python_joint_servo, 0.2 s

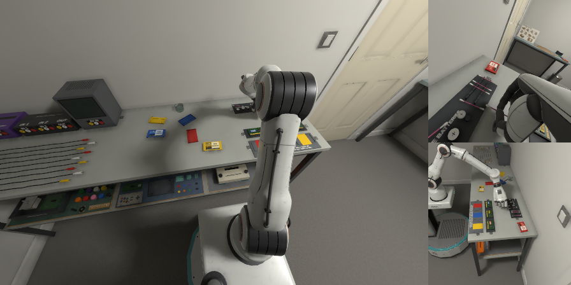R joints 13 28 93 -63 54 95, 702 -262 31, 22 0 -98, 5 -100 1, 0, tips 24 58 154, 27 74 156, 9 62 90, -14 59 80, -31 59 73. Torso joints 376. Base. Camera 17 143 636, 62 -10 -78, -16 -99 0
arm.servo_j([0.227, 0.490, 1.628, -1.096, 0.949, 1.655])
arm.gripper.move(0.000)
arm.move_thumb(0.024, 0.058, 0.154)
arm.move_index(0.027, 0.074, 0.156)
arm.move_middle(0.009, 0.062, 0.090)
arm.move_ring(-0.014, 0.059, 0.080)
arm.move_little(-0.031, 0.059, 0.073)
torso.move(0.376)
base.move(0.000, 0.000, 0.000)

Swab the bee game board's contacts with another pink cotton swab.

arm.servo_j([0.194, 0.464, 1.655, -1.046, 0.867, 1.664])
arm.move_thumb(0.025, 0.062, 0.152)
arm.move_index(0.027, 0.070, 0.154)
arm.move_middle(0.009, 0.064, 0.089)
arm.move_ring(-0.015, 0.061, 0.079)
